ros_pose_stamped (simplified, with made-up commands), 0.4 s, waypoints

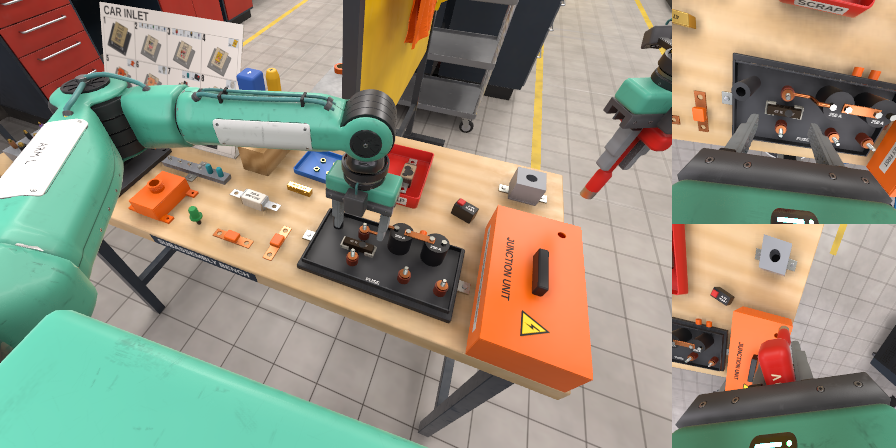R 642 -257 215, 0 0 -100, 37 -93 0, 21. L 496 104 84, 0 0 -100, -7 -100 0, 70. Base. Camera 130 24 540, 60 21 -77, 32 -95 0
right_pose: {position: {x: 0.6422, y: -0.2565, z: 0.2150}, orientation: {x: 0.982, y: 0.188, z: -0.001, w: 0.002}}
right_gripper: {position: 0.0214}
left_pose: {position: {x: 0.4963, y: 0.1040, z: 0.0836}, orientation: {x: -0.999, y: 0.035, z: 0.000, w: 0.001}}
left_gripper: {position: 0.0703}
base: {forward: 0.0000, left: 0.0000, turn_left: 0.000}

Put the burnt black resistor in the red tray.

right_pose: {position: {x: 0.6417, y: -0.2564, z: 0.2159}, orientation: {x: 0.982, y: 0.188, z: -0.001, w: 0.002}}
right_gripper: {position: 0.0000}
left_pose: {position: {x: 0.4962, y: 0.1038, z: 0.0393}, orientation: {x: -0.999, y: 0.035, z: 0.000, w: 0.001}}
base: {forward: 0.0000, left: 0.0001, turn_left: 0.000}
